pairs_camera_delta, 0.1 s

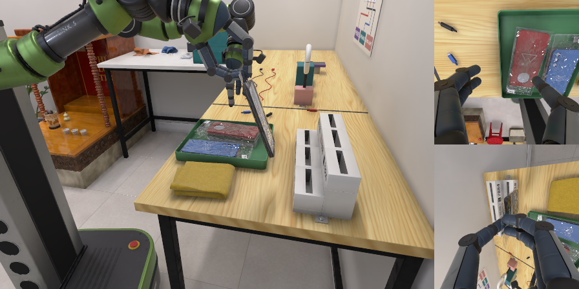R 47 -136 536, 60 75 28, -78 46 43, 0, tips 0 -9 145, 12 2 139, -12 2 139. L 61 -151 870, 5 88 47, -35 46 -82, 87, tips 0 53 145, 12 -52 147, -12 -52 147. Base. Camera 1203, -4 -88 -47

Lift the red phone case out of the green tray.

R: position x=+61 y=-12 z=-29 rotation rx=+1.3 ry=-1.6 rz=+6.8 grip=+1 thumb thumb_x=+0 thumb_y=+22 thumb_z=-12 index index_x=+0 index_y=-12 index_z=-7 middle middle_x=+0 middle_y=-13 middle_z=-7 | L: position x=-3 y=+9 z=-14 rotation rx=+0.1 ry=-0.2 rz=-0.4 grip=+1 thumb thumb_x=+0 thumb_y=+0 thumb_z=+0 index index_x=+0 index_y=+0 index_z=+0 middle middle_x=+0 middle_y=+0 middle_z=+0 | base forward=+0 left=+0 turn_left=+0.0
